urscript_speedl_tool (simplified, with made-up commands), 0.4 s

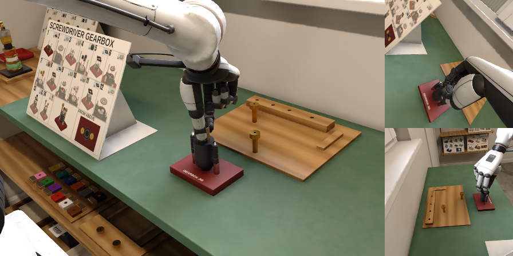R -15 445 795, 0 100 1, 14 -1 99, 20, tips 21 45 177, 34 85 178, 9 87 178, -14 59 81, -31 59 74. Base. Camera 566, -4 49 87, 100 8 0

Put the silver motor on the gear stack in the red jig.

speedl(in_tool([0.001, 0.000, -0.020, 0.00, 0.00, 0.00]), a=5)
rq_move(220)
set_thumb([-0.002, -0.019, 0.005])
set_index([0.002, 0.012, 0.003])
set_middle([0.000, 0.007, 0.002])
set_ring([0.001, 0.001, 0.000])
set_little([-0.002, 0.002, 0.000])
set_base([0.000, 0.000, 0.000])
